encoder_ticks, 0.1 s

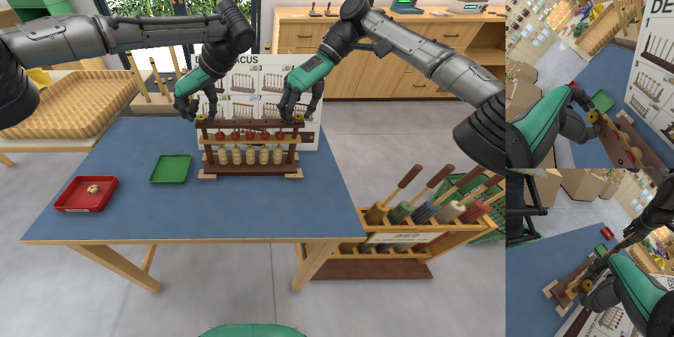R joints 100 22 -79 45 119 -96 -86, 600 -117 192, 0 1 -100, -38 93 1, 35, tips 15 22 124, 23 72 125, 7 72 125, -10 40 66, -22 39 59. L joints 115 16 -105 70 79 -109 128, 598 134 193, 0 0 -100, -17 -99 0, 35, tips 15 -22 124, 24 -72 125, 6 -72 125, -10 -40 66, -21 -39 60. Torso joints 207. Base. Camera 159 0 474, 67 0 -74, 0 -100 0
3180,2302,1154,2561,3408,956,1075,35,15,22,124,23,72,125,7,72,125,-10,40,66,-22,39,59,3353,2226,852,2845,2946,803,3509,35,15,-22,124,24,-72,125,6,-72,125,-10,-40,66,-21,-39,60,207,0,0,2048

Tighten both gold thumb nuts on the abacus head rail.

3180,2303,1154,2562,3406,956,1079,36,14,22,124,23,72,125,6,72,125,-10,40,65,-21,39,59,3352,2228,854,2847,2946,803,3513,36,14,-22,124,24,-72,125,6,-73,125,-10,-40,66,-21,-39,59,207,0,0,2048
